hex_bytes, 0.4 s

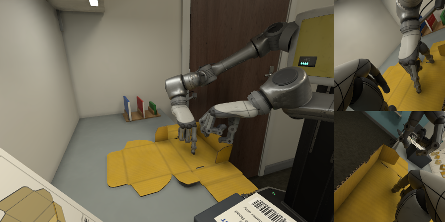R 70 330 578, -4 100 -2, 27 -1 -96, 75, tips 9 -12 132, 16 113 134, 7 47 80, -11 43 71. L 134 246 452, -29 96 5, 92 29 -27, 14, tips 16 -29 122, 18 -73 123, 7 -47 80, -11 -43 71. Base. Camera 343, -1 32 95, 100 2 0

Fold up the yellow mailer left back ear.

8008008008008008006AF80080080080080080080080080080080080068B7A98728C685AB3AD4880681E8038067E2802800800800800800800800800800
